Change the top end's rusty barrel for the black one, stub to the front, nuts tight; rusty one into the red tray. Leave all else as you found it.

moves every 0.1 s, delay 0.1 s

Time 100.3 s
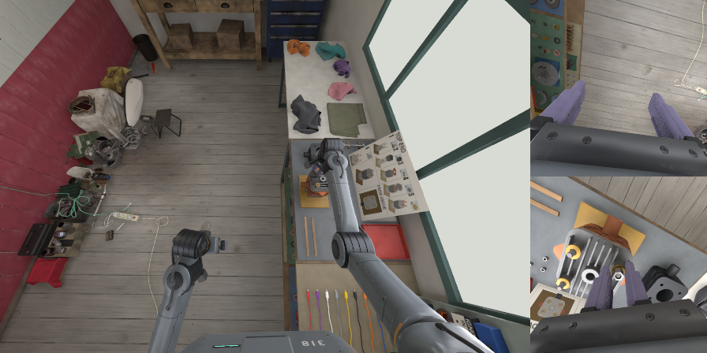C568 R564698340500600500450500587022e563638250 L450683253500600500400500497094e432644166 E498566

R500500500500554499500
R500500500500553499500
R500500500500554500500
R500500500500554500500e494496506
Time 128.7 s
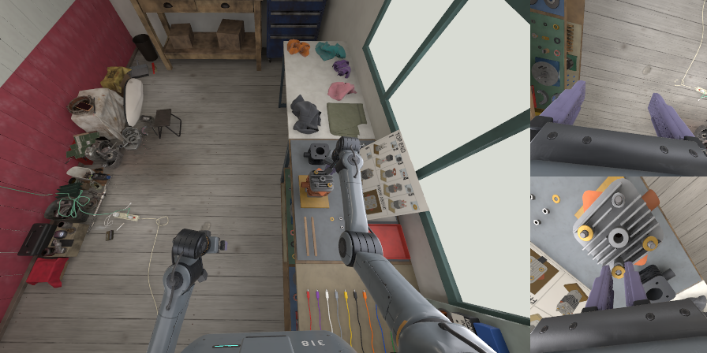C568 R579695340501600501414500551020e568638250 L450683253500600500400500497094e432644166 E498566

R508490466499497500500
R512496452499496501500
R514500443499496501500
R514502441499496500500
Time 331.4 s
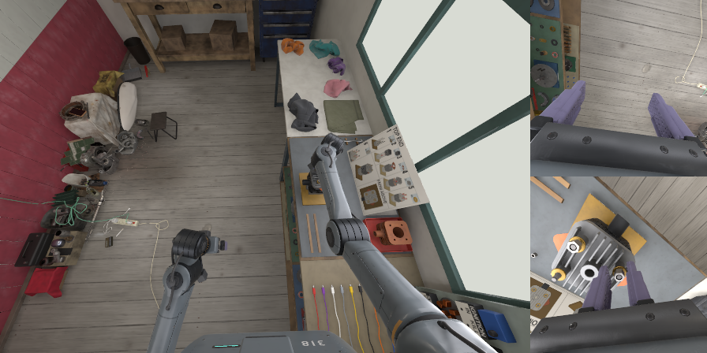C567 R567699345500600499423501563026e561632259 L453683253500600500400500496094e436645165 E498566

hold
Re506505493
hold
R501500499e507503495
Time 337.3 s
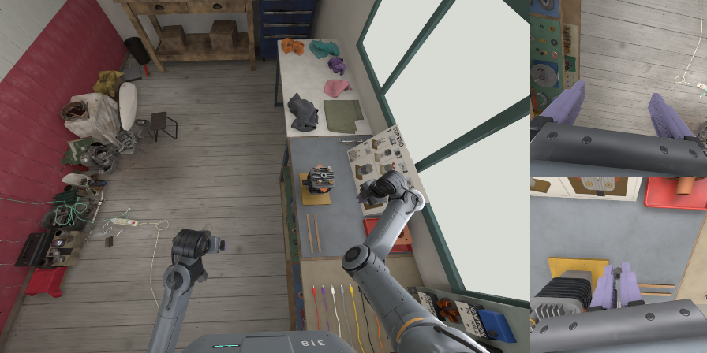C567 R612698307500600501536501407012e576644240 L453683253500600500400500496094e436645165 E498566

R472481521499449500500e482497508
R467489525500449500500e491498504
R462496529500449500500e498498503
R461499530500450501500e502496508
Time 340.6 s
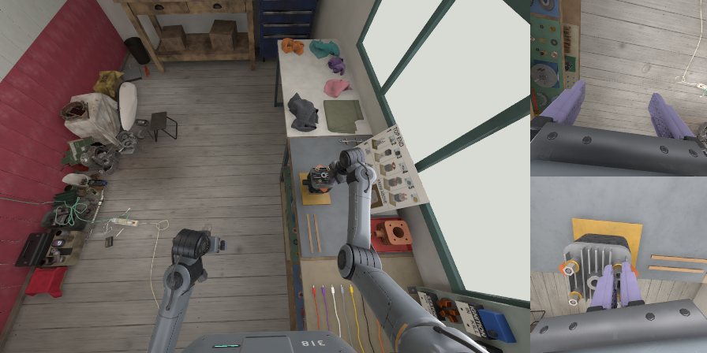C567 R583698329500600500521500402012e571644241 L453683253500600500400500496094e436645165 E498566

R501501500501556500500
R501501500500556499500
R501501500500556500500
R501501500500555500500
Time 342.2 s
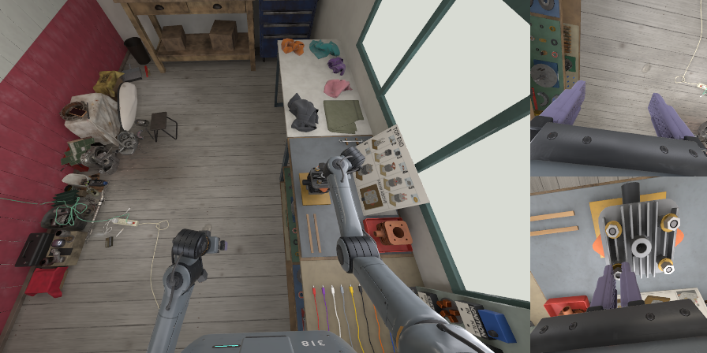C567 R583698329500600500499500600012e570640248 L453683253500600500400500496094e436645165 E498566

R500501500500555500500e498498503
R500501500500554500500e499500501
R501500500500554500500e499500501
R501501500500555500500e499500500
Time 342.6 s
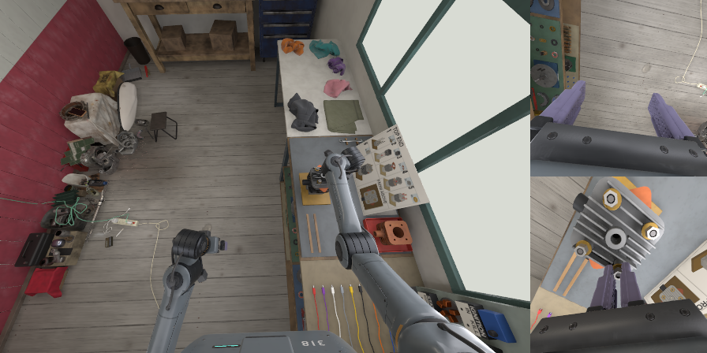C567 R583698329500600500573500568012e569639251 L453683253500600500400500496094e436645165 E498566

R501500500500555500500e500500499
R501500500500551500510e500501499
R501500500500535500500
R501500500500516500500
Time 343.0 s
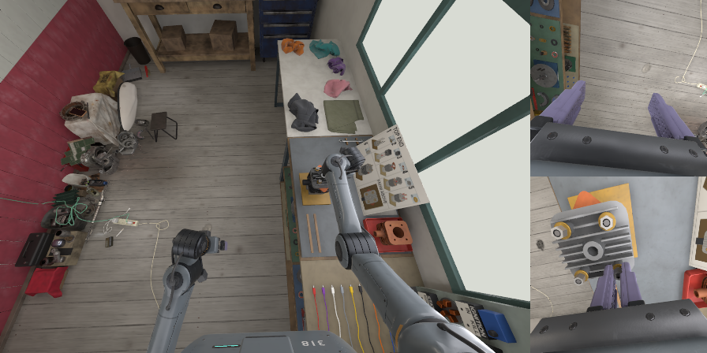C567 R583699329500600500600500497012e569639250 L453683253500600500400500496094e436645165 E498566

R501500501500505500500
R499500501
hold
hold
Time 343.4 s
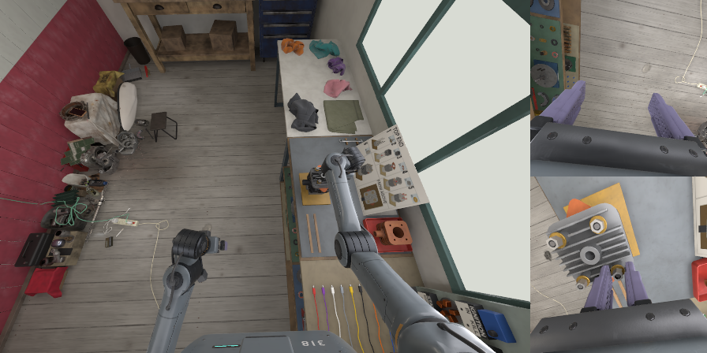C567 R583699329500600500599500489022e568638251 L453683253500600500400500496094e436645165 E498566

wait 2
R500500500500477500500
R500500500500454500500
R501501499500446500500
R500500500500446500500
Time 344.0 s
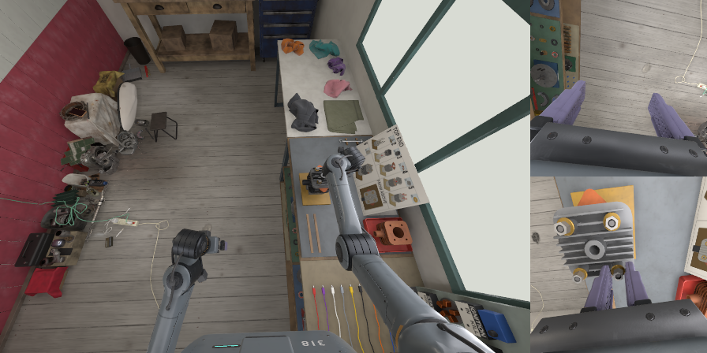C567 R583699329500600500597500523022e569640249 L453683253500600500400500496094e436645165 E498566

R500500500500446500500
R500500500500446500500
R500500500500446501500
R500500500500446501500
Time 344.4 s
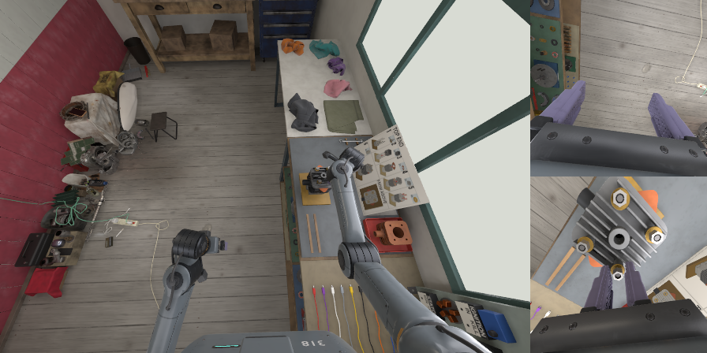C567 R583699329501600499548500588022e571643244 L453683253500600500400500496094e436645165 E498566

R500500500501446501500
R500500500501446500500
R500500500500446500500
R500500500500446500500
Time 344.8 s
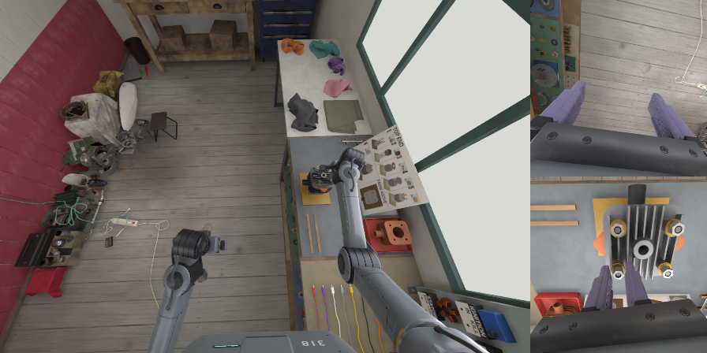C567 R583699329500600500468500595022e571644240 L453683253500600500400500496094e436645165 E498566

R499500500500446500500
R499500500500446500500
R500500500500446501500
R500500500499446500500
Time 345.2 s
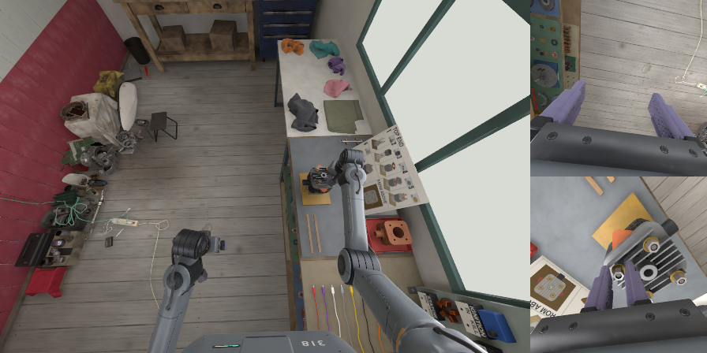C567 R583699329501600500408500540022e571645239 L453683253500600500400500496094e436645165 E498566

R500500500499446500500
R501500500500446500500
R500500500500446501500
R500500500500446500500
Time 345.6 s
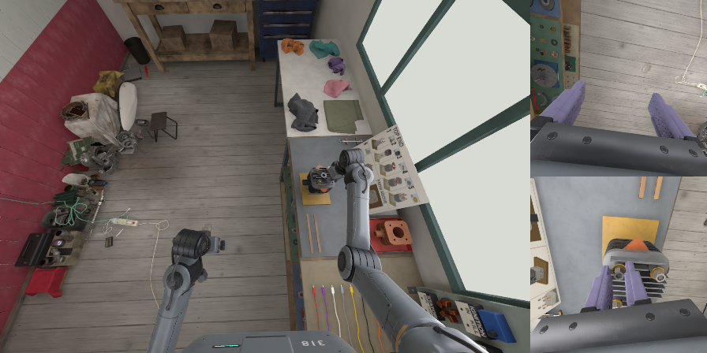C567 R583698329500600500408500460022e571644241 L453683253500600500400500496094e436645165 E498566

R500500501500445500500
R501500500500446500500e506493513
R500500500500446500500
R500500500500446500500
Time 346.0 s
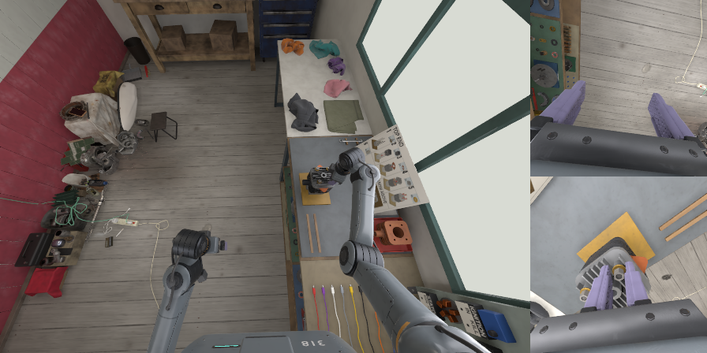C567 R583699329500600500468500405022e573642244 L453683253500600500400500496094e436645165 E498566

R500500500499446500500
R500499500499446500500e505494509
R500500500499446501500e501498503
R499501499499446501500e501499502
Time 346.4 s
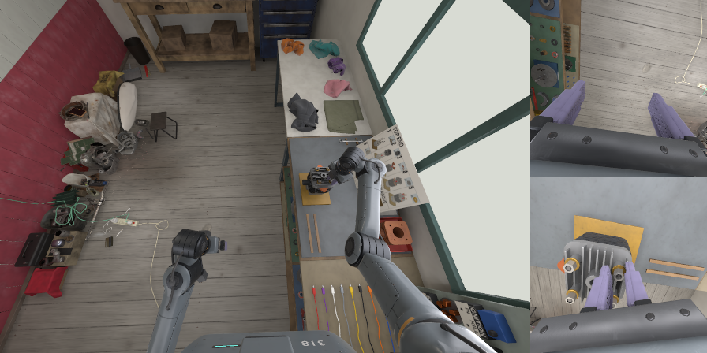C567 R583698329501600500549500413022e576639249 L453683253500600500400500496094e436645165 E498566

R500500500500445500500e501499501
R501500500500449500478e500501499
R500500500500466500500
R499500500500484500500e499501499
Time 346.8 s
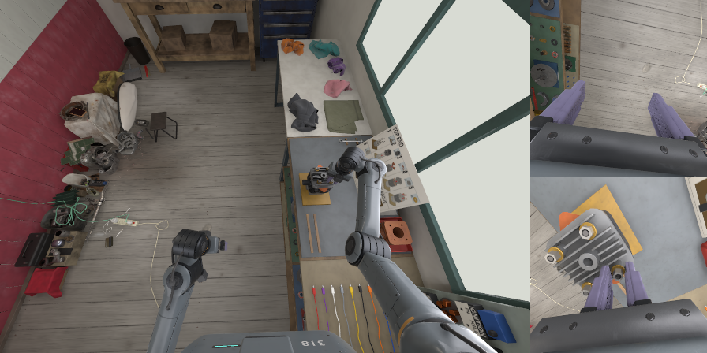C567 R583699329500600500597500475022e576639250 L453683253500600500400500496094e436645165 E498566

R500500500500495500500
R500501499
R501500499500500500500
hold
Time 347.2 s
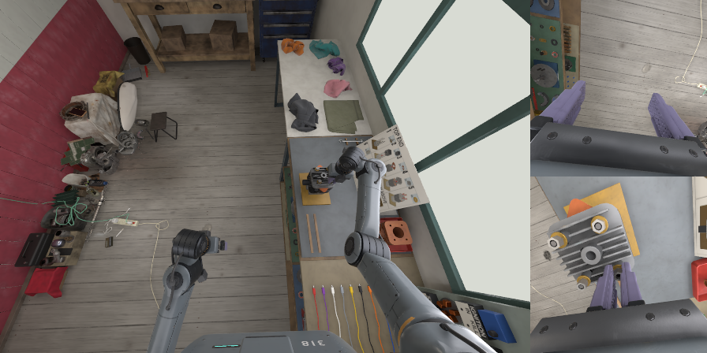C567 R583698329500600500599500489012e576639249 L453683253500600500400500496094e436645165 E498566

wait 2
R501501500500523500500
R501501500500547500500
R501501499500555500500
R500501499500556500500
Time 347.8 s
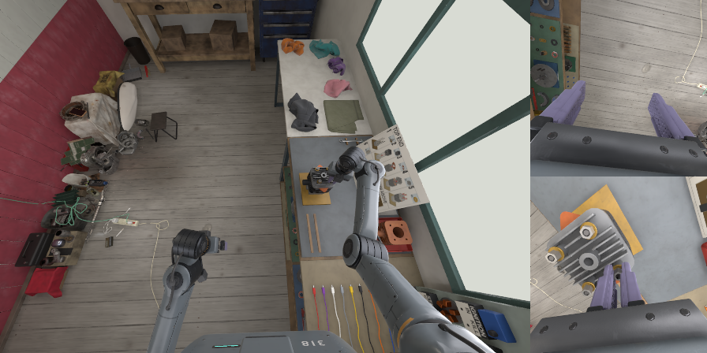C567 R583698329500600500590500457012e574640247 L453683253500600500400500496094e436645165 E498566

R500501500500556500500
R500501500500556500500
R500501500500556500500
R500501500500556500500
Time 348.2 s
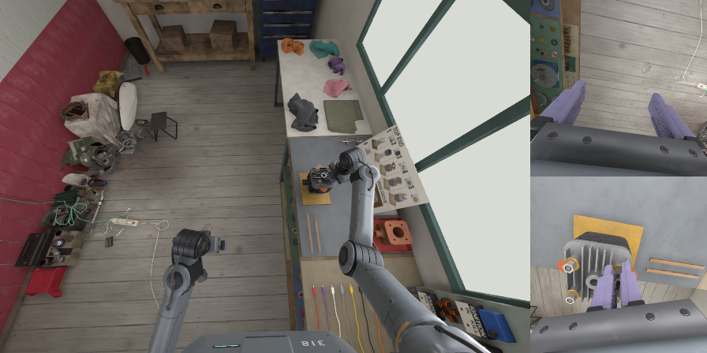C567 R583698329500600500529500404012e572643243 L453683253500600500400500496094e436645165 E498566

R500501500500556500500
R500501500500555499500
R500501500500556499500
R500501500500556500500
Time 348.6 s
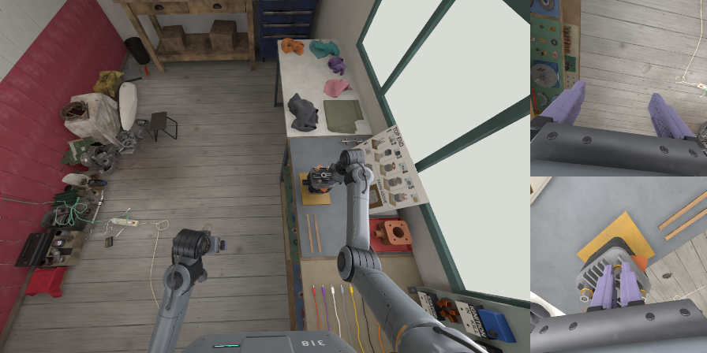C567 R583699329500600500448500414012e571644240 L453683253500600500400500496094e436645165 E498566

R500501501500556500500
R500501501500556500500
R500501501500555500500
R501501501500555500500
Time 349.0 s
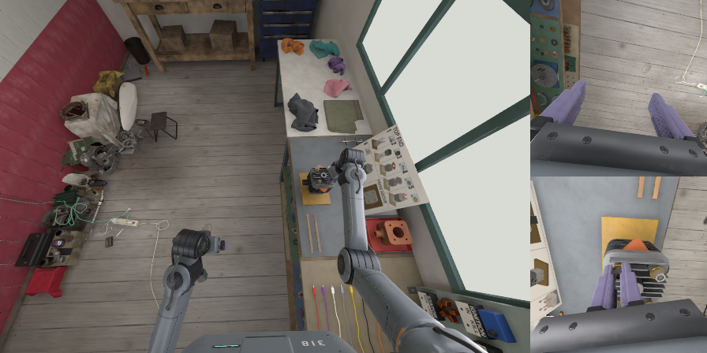C567 R583699329500600500402500481012e571645239 L453683253500600500400500496094e436645165 E498566

R501501501500556499500
R501501501500556499500
R501501501500556500500
R501501501500556500500
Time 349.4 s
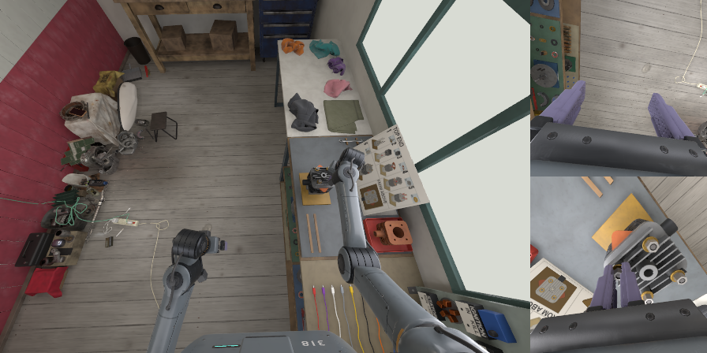C567 R583699329500600500420500560012e571644241 L453683253500600500400500496094e436645165 E498566

R501501501500556499500
R501501501500555499500
R501501500500555499500
R501501500500556499500e495491516
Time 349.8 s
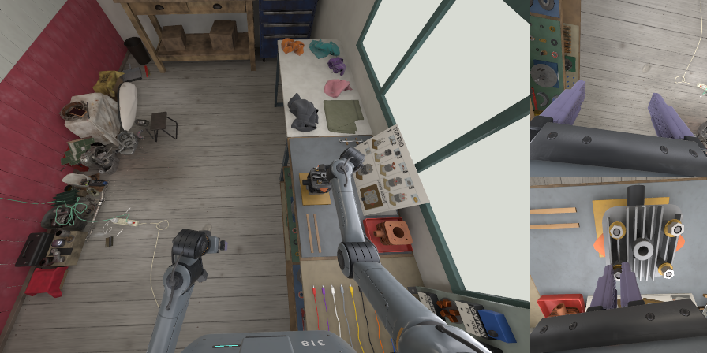C567 R582699329500600500491500600012e570642245 L453683253500600500400500496094e436645165 E498566

R501501500500556499500
R501501500500556500500e495494510
R501501500500556500500e498499502
R501501500500555499500e500501499
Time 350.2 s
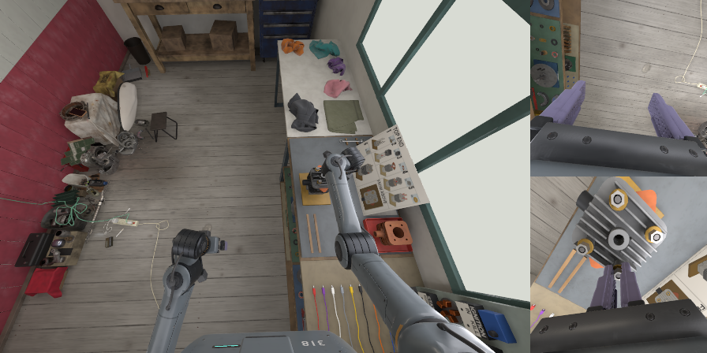C567 R582699329500600500568500573012e568639251 L453683253500600500400500496094e436645165 E498566

R501501500500555499500e500499501
R501500499500552500510e499499501
R501500499500534500500e500500500
R501500500500516499500
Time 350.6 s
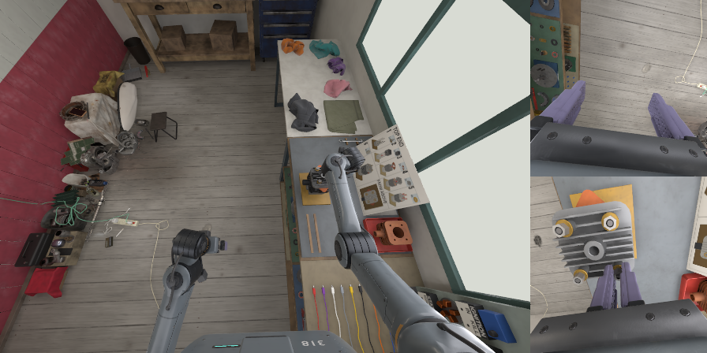C567 R583699329500600500600500500012e568639251 L453683253500600500400500496094e436645165 E498566

hold
R501500500500501500500
R500500500
R499500500
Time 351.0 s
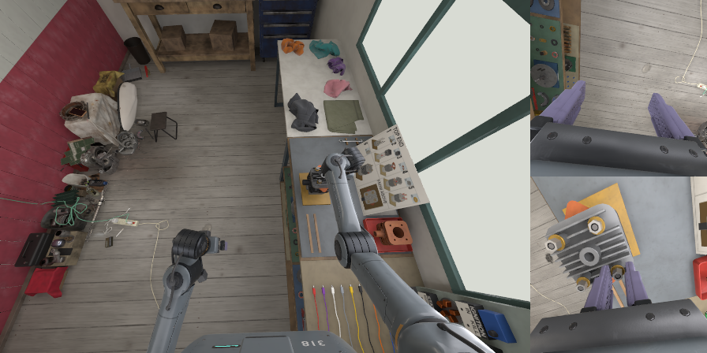C567 R583699329500600500599500485022e568638251 L453683253500600500400500496094e436645165 E498566

hold
hold
R500500500500477500500
R500500500500454500500
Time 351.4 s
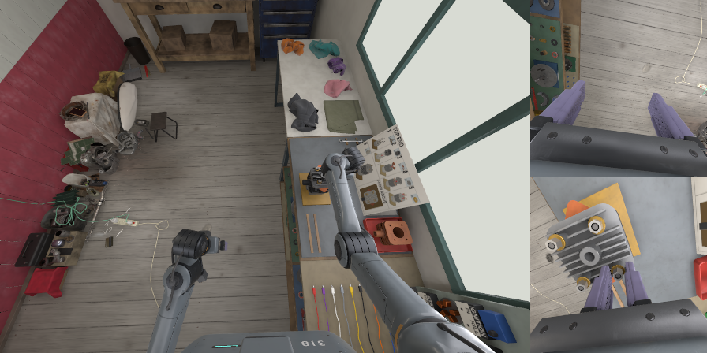C567 R583699329500600500599500486022e568639251 L453683253500600500400500496094e436645165 E498566

R501501499500446500500
R500500500500445500500
R499500500500446500500
R500500500500446500500
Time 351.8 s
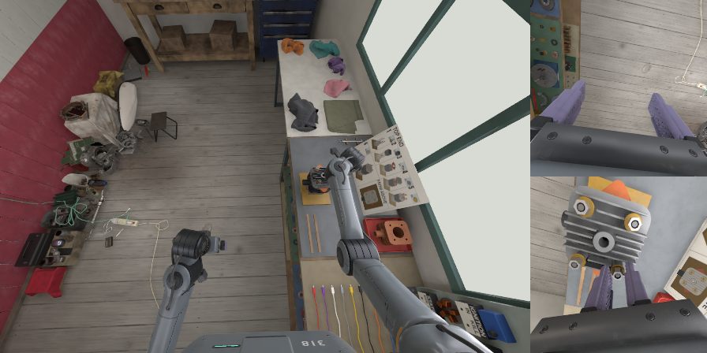C567 R583699329500600500581500558022e570642246 L453683253500600500400500496094e436645165 E498566

R501500500500446500500
R500500500500446501500
R500500500500446501500
R500500500500446500500
